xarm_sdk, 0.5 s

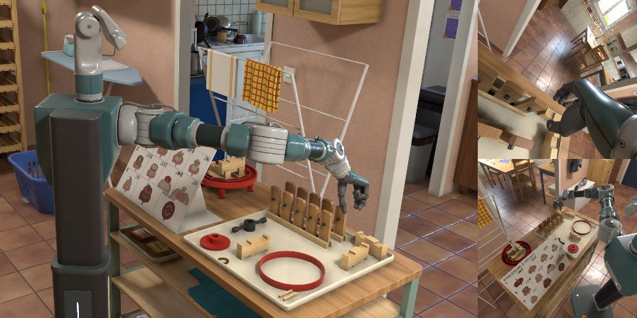R 191 -783 135, -16 -10 -98, 57 -82 -1, 43, tips 15 18 125, 24 76 125, 7 75 125, -10 40 66, -22 39 60. Base. Camera -1501 -371 903, 94 -3 -35, -1 -100 5
arm.set_servo_cartesian([191.2, -782.7, 135.1, -179.7, 10.9, 34.5])
arm.set_gripper_position(381)
arm.move_thumb(14.9, 17.6, 124.5)
arm.move_index(23.6, 75.9, 125.1)
arm.move_middle(6.7, 75.3, 125.3)
arm.move_ring(-9.6, 40.0, 65.8)
arm.move_little(-21.6, 38.7, 59.9)
base.move(0.0, 0.0, 0.0)

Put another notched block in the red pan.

arm.set_servo_cartesian([156.2, -830.2, 86.1, -179.9, 11.1, 34.6])
arm.set_gripper_position(385)
arm.move_thumb(15.0, 17.0, 124.6)
arm.move_index(24.2, 75.6, 125.1)
arm.move_middle(6.6, 75.0, 125.3)
arm.move_ring(-9.6, 40.0, 66.0)
arm.move_little(-21.2, 38.8, 59.0)
